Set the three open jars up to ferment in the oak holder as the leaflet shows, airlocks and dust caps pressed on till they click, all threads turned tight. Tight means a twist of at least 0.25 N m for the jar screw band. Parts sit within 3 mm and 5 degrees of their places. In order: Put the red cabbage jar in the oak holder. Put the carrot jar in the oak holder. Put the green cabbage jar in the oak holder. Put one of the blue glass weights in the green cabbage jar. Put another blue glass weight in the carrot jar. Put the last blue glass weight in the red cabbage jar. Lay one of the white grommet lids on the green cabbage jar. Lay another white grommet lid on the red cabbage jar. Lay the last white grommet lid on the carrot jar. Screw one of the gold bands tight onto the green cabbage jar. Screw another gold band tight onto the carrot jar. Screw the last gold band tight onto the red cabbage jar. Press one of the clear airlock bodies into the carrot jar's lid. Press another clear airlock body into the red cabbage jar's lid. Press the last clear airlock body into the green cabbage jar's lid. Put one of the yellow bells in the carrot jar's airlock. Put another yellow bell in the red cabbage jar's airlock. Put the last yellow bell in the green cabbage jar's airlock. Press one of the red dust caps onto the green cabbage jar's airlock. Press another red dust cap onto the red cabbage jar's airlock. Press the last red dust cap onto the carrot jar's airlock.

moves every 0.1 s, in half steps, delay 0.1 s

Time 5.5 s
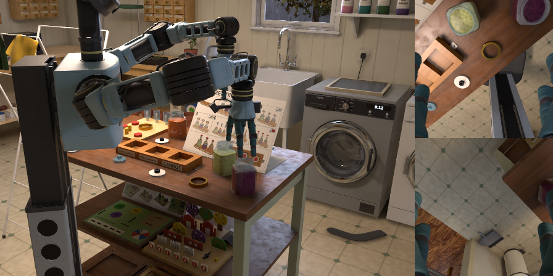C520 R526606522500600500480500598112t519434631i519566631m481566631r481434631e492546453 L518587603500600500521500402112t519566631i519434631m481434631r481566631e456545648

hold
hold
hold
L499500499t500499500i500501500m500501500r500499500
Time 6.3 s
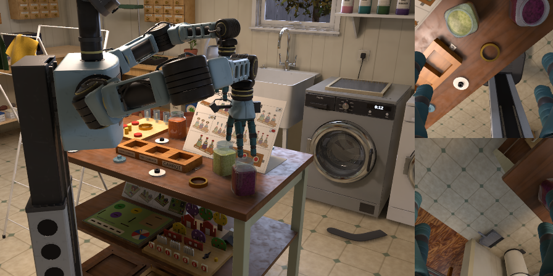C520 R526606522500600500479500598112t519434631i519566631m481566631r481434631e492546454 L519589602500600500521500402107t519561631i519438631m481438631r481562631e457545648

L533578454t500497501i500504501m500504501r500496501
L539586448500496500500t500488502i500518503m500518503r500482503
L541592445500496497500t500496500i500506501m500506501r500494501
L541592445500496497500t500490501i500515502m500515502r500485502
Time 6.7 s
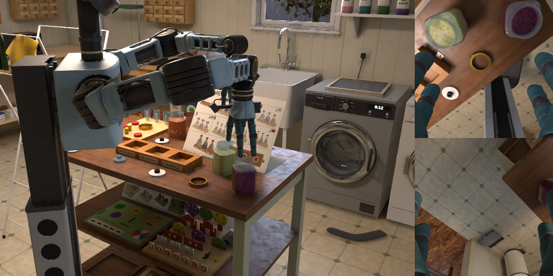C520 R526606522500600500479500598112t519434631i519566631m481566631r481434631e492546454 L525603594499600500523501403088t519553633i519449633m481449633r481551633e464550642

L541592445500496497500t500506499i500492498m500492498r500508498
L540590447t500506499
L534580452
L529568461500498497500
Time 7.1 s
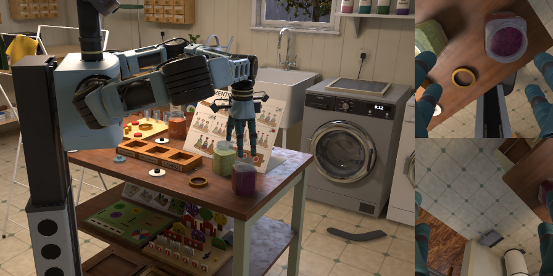C520 R526606522500600500479500598112t519434631i519566631m481566631r481434631e492546454 L533619585499600501525501403094t519556632i519446632m481446632r481554632e472557633

L520548472
L513532482
L506516492
hold
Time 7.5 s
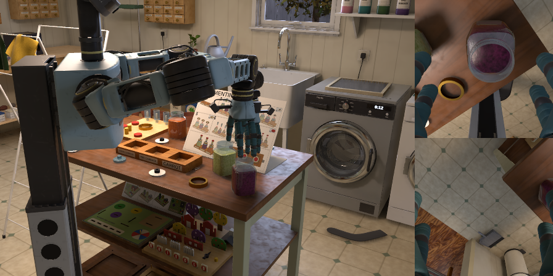C520 R526606522500600500479500598112t519434631i519566631m481566631r481434631e492546454 L537628580499600501525501403098t519557631i519443631m481443631r481557631e476563625

L497500500499500499500
hold
hold
hold
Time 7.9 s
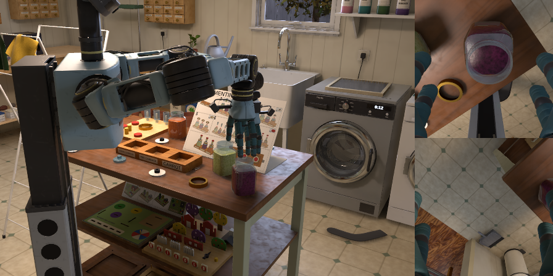C520 R526606522500600500479500598112t519434631i519566631m481566631r481434631e492546454 L537628579500600500525500403098t519557631i519443631m481443631r481557631e476563625

hold
hold
L496498501
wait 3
L493510496
L487522490500498500500
L485544487
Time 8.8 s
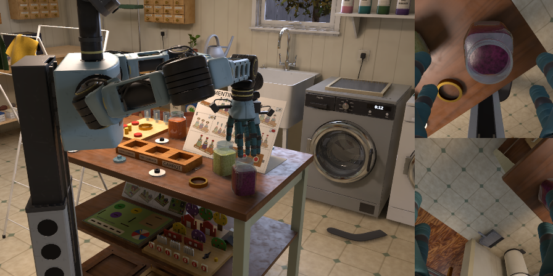C520 R526606522500600500479500598112t519434631i519566631m481566631r481434631e492546454 L537629579500600500525500403098t519557631i519443631m481443631r481557631e476563625

L485558487
L489566491
L493568496e504526490
L497566500
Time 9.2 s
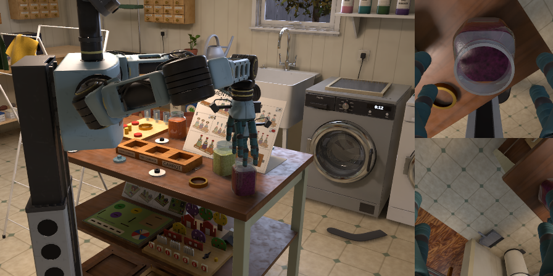C520 R526606522500600500479500598112t519434631i519566631m481566631r481434631e492546454 L535640577500600500526500403098t519557631i519443631m481443631r481557631e476567624

L497562500t500495500i500505500m500505500r500495500
L497548500499500499500t500489500i500511500m500511500r500489500
L496536501t500489500i500511500m500511500r500489500
L499520501t500489500i500511500m500511500r500489500
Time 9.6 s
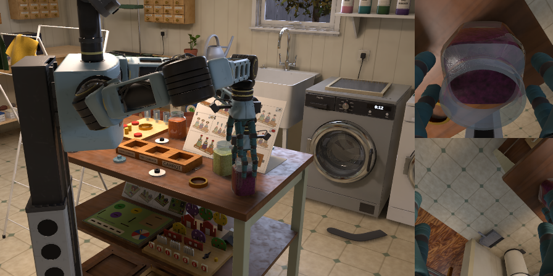C520 R526606522500600500479500598112t519434631i519566631m481566631r481434631e492547454 L535650577499600500526500403084t519549631i519449632m481449632r481551632e477572623

Lt500491500i500511500m500511500r500489500
Lt500496500i500508500m500507500r500493500
Lt500485499i500525498m500525498r500476498
Lt500473496i500542492m500541492r500460492
L496498501t500471494i500545489m500544489r500456489
L496486501t500472495
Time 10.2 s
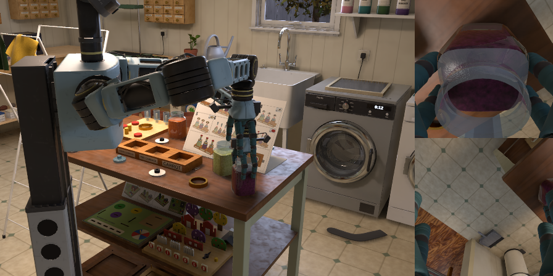C520 R526606522500600500479500598112t519434631i519566631m481566631r481434631e492547454 L535652577500600500526500403072t519543631i519455631m481456631r481544631e477573622

L493470501500498500500i500545489
L476446501500496500500m500544489
L452430502500492500500
L419428504500486500500
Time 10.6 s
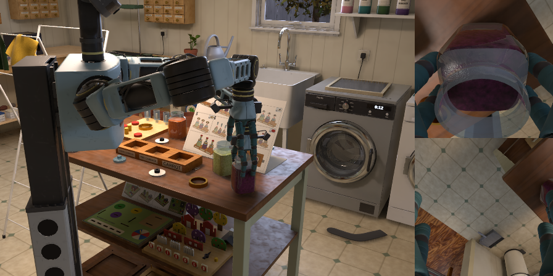C520 R527607522500600500479500598112t519434631i519566631m481566631r481434631e492547454 L534648577500600500527500404071t519543631i519455631m481456631r481543631e477571624

L394440506500480500500
L377460509500474500500
L371476509500472500500
L371486520500468503500
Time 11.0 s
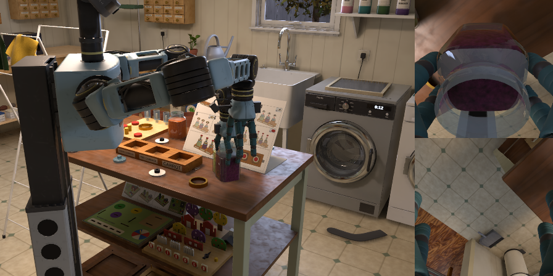C520 R526606522500600500479500598112t519434631i519566631m481566631r481434631e492547453 L517638578501600500538500407071t519543631i519455631m481456631r481543631e471563636

L374490532500466503500
L384492553500464503500
L395492573500466503500e422492574
L407492591500466503500e405496577
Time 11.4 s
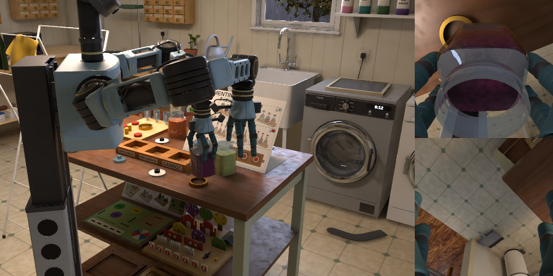C520 R526606522500600500479500598112t519434631i519566631m481566631r481434631e492547454 L496637583501600500555499417071t519543631i519455631m481456631r481543631e461561648

L421492603500466503500e388502580
L431494610500466503500e374512574
L441494614501468501500
L450494617501472501500
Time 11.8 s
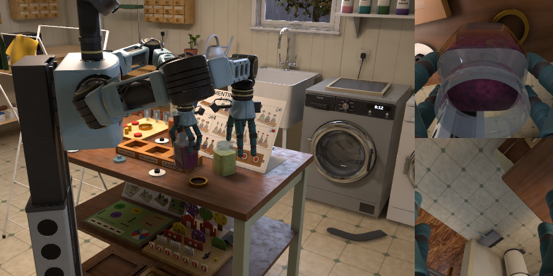C520 R526606522500600500479500598112t519434631i519566631m481566631r481434631e492546454 L481636600501600499571499430071t519542631i519455631m481456631r481543631e441561663

L455492617501476501500
L464494606501482501500
L472494589503488503500
L482494568
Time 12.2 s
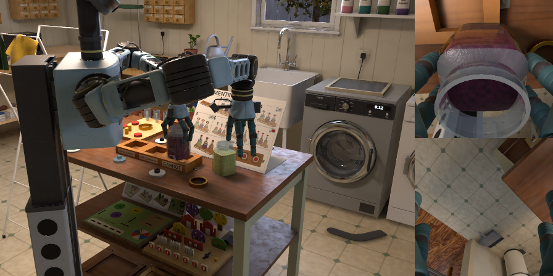C520 R526606523500600500479500598112t519434631i519566631m481566631r481434631e492546454 L473636621501600499581498442071t519542631i519455631m481456631r481543631e416566670

L488494551
L493494530
hold
L496494501501500499500
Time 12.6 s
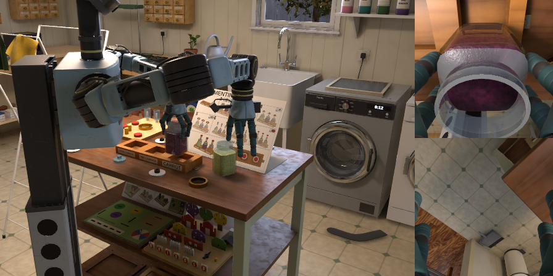C520 R526606523500600500479500598112t519434631i519566631m481566631r481434631e492546454 L471636631500600499583500444071t519542631i519455631m481456631r481543631e406569670

hold
hold
L490494507
L477494520
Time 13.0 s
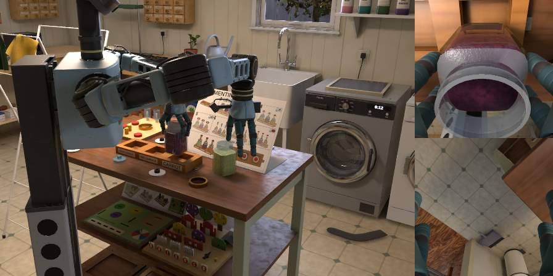C520 R526606523500600500479500598112t519434631i519566631m481566631r481434631e492546454 L471636632500600500583500444071t519542631i519455631m481456631r481543631e405569670

L456492541e429528485
L436492560e398540474
L423496576e382546459
L416502580501500501500e386538450
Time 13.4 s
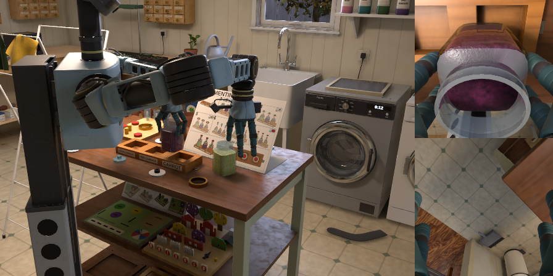C520 R526607523500600500479500598112t519434631i519566631m481566631r481434631e492546454 L465635638501600500583499444071t519542631i519455631m481456631r481543631e394573668

L424512572e406530450
L439522558
L464528535
L481530515501502501500
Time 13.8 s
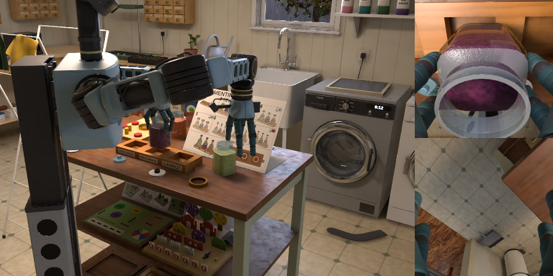C520 R526606523500600500479500598112t519434631i519566631m481566631r481434631e492546454 L451638651500600500583500444071t519542631i519455631m481456631r481543631e375579659

L493526504
L496524499
L497524497
L497528497
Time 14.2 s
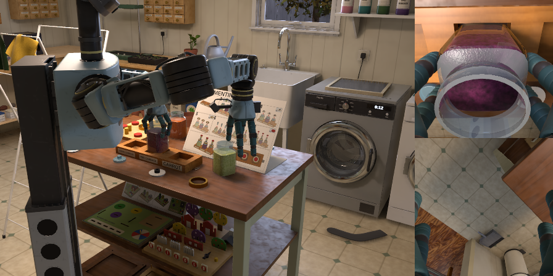C520 R526606523500600500479500598112t519434631i519566631m481566631r481434631e492546454 L449644654500600500582500443071t519542631i519455631m481456631r481543631e374579658

L500532500
L500524500
L499510499e504502501
L497502497e499504499
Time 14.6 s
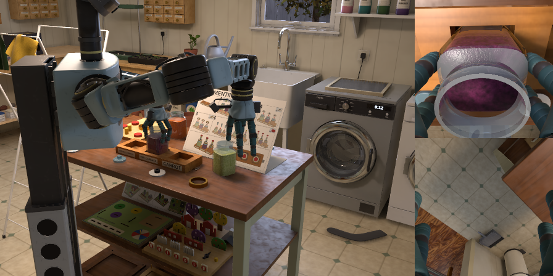C520 R526606523500600500479500598112t519434631i519566631m481566631r481434631e492546454 L449649654499600500582501443071t519542631i519455631m481456631r481543631e375578659

Le499504499
hold
hold
L499502499t500486499i500524498m500523498r500478498
Lt500501500i500501500m500501500r500501500
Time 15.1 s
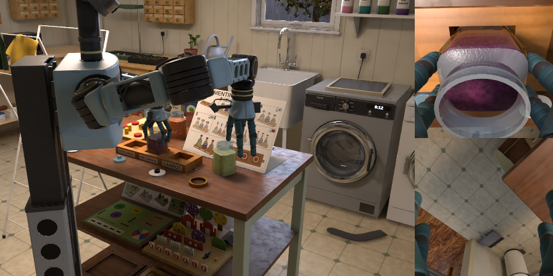C520 R526606523500600500479500598112t519434631i519566631m481566631r481434631e492546454 L449650654499600500582501443071t519542631i519455631m481456631r481543631e375578659

Lt500502500i500498500m500498500r500502500
L499496499t500504500i500496500m500496500r500504500
L499484499t500511500i500490500m500490500r500510500
L499470499t500512500i500489500m500489500r500511500
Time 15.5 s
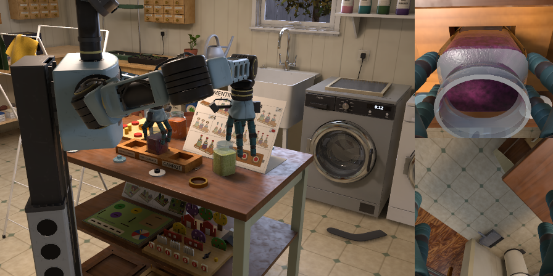C520 R526606522500600500479500598112t519434631i519566631m481566631r481434631e492546454 L449650654500600500582500443077t519545631i519452631m481453631r481546631e375578659

L499450499t500507500i500495500m500494500r500507500
L499434499e494508494
L499426499e494512494
L499426501t500501501i500499500m500499500r500502500
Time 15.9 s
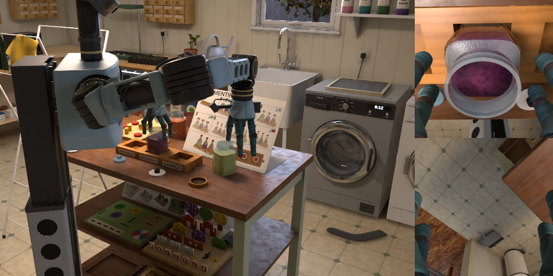C520 R526606523500600500479500598112t519434631i519566631m481566631r481434631e492546454 L449642654500600500582500443095t519556631i519444631m481444632r481555631e373579658

L503434520499498501500t500501501
L510444544t500501500
L518458575500496500500
L522470599500496500500e535494521
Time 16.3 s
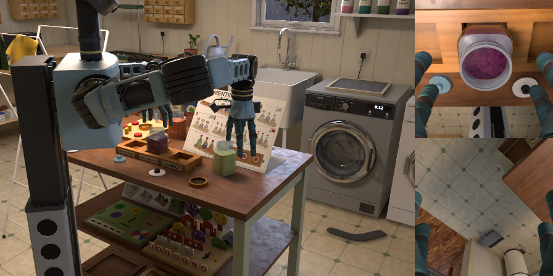C520 R526606522500600500479500598112t519434631i519566631m481566631r481434631e492546454 L450630657500600500583500444097t519557632i519444631m481444632r481557631e374580658

L526482615501494501500e535492524
L526488620503492500500e542488526
L527496622503492500500e549482527
L527500622501492499500e551482526
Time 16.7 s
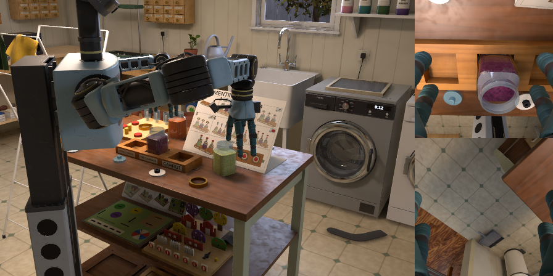C520 R526606523500600500479500598112t519434631i519566631m481566631r481434631e492546454 L455627676499600499585500447097t519557631i519443631m481444632r481557631e380578662

L527502622504492499500
L526506620504492499500
L526508620504492499500
L526508618504494499500
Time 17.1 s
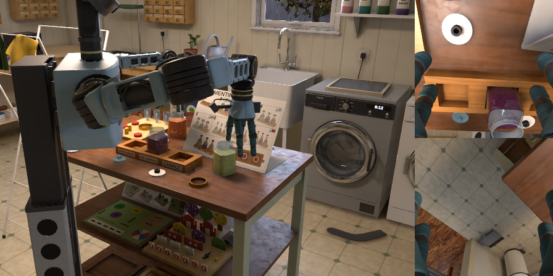C520 R526606523500600500479500598112t519434631i519566631m481566631r481434631e492546454 L460627698499600499587500451097t519557631i519443631m481444632r481557631e390574667

L523508606504496499500
L519506591
L512504567504498499500
L508502545
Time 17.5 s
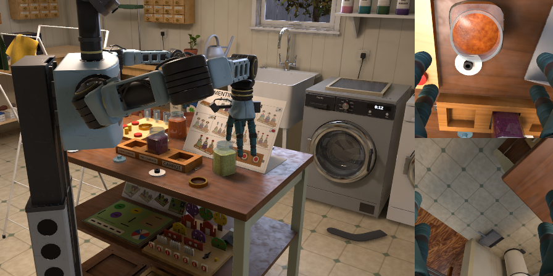C520 R526606523500600500479500598112t519434631i519566631m481566631r481434631e492546454 L464629717500600498589499454097t519557631i519443631m481444632r481557631e404569670

L504502524
hold
hold
hold
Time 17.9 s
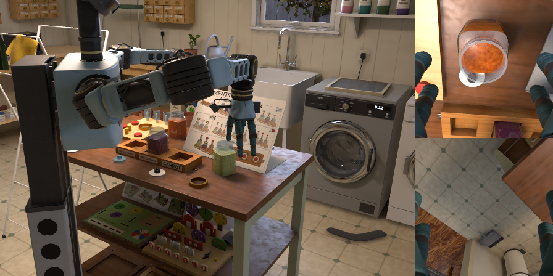C520 R526606523500600500479500598112t519434631i519566631m481566631r481434631e492546454 L466629724500600499589499454097t519557631i519443631m481444632r481557631e411568670

hold
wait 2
L497496494
hold
hold
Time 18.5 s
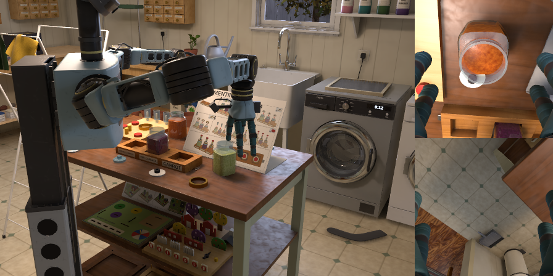C520 R526606523500600500479500598112t519434631i519566631m481566631r481434631e492546454 L466630724500600500589500454097t519557631i519443631m481444632r481557631e410568670

hold
hold
L497508494
L494522489
L493542487
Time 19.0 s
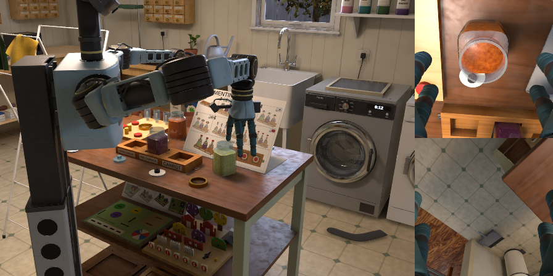C520 R526606523500600500479500598112t519434631i519566631m481566631r481434631e492546454 L466630723500600500589500454097t519557631i519443631m481444632r481557631e410568670

L492556489500502500500
L494562491
L497562494
L499560496500500500500
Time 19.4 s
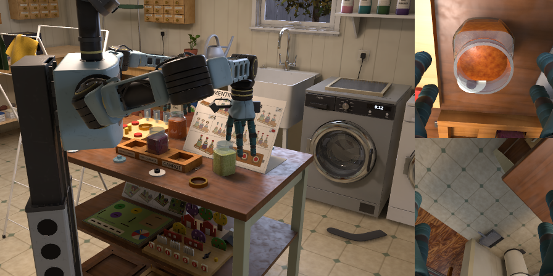C520 R526606523500600500479500598112t519434631i519566631m481566631r481434631e492546454 L465639722500600500588500453097t519557631i519443631m481444632r481557631e409569670

L499558499t500494500i500505500m500505500r500495500
L499546499t500488500i500511500m500511500r500489500
L497532497t500488500i500511500r500489500
L497516497t500488500i500511500m500510500r500489500
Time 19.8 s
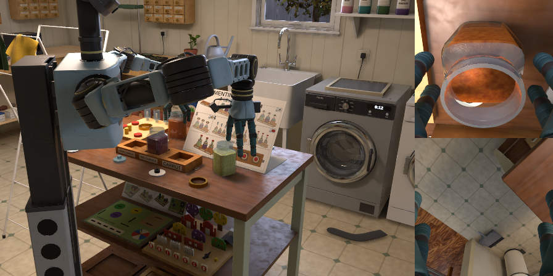C520 R526606523500600500479500598112t519434631i519566631m481566631r481434631e492546454 L465650722499600500588500453087t519551631i519448632m481448632r481553631e413571670

L497506497t500495500i500510500m500510500r500489500
Lt500495500i500507500m500506500r500494500
Lt500483499i500524498m500524498r500478498
Lt500472495i500541492m500540492r500461492
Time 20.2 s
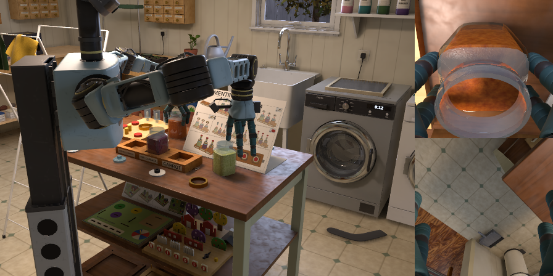C520 R526606523500600500479500598112t519434631i519566631m481566631r481434631e492546454 L465652722500600500588500453072t519543631i519455631m481455631r481544631e413571670

L497498497t500469494i500545489m500545489r500457489
L497486497i500545489r500458490
L496470493t500471495
L493440479500508500500
L489414460500516500500
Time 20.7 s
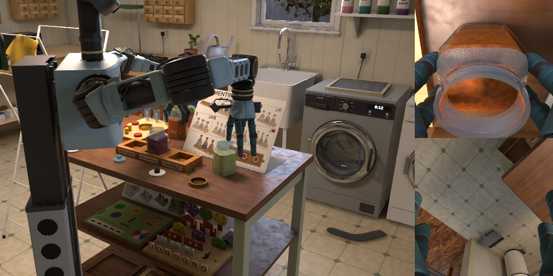C520 R526606523500600500479500598112t519434631i519566631m481566631r481434631e492546454 L464650721500600500588500453071t519542631i519455631m481455631r481543631e412571670

L482398442500528500500
L478390432500534500500
L475390426500538500500e432514485
L477396425500536500500e446522485
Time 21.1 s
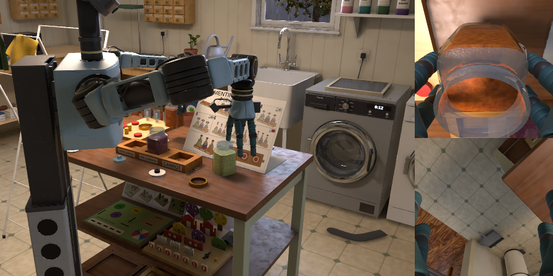C520 R526606523500600500479500598112t519434631i519566631m481566631r481434631e492546453 L461633712500600501579501439071t519542631i519455631m481455631r481543631e400570669

L479408431497530500500e460518488
L482422439497524500500
L485442453
L489460466
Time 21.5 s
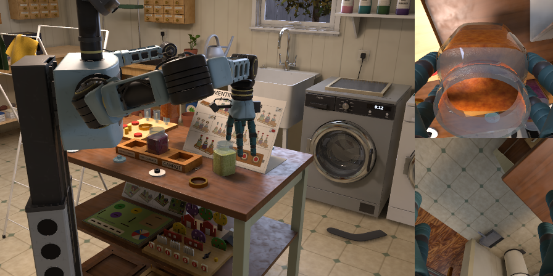C520 R526606523500600500479500598112t519434631i519566631m481566631r481434631e492546454 L458618701500600501567500426071t519542631i519455631m481455631r481543631e390574667

L493476482499502501500
hold
L499492496
hold
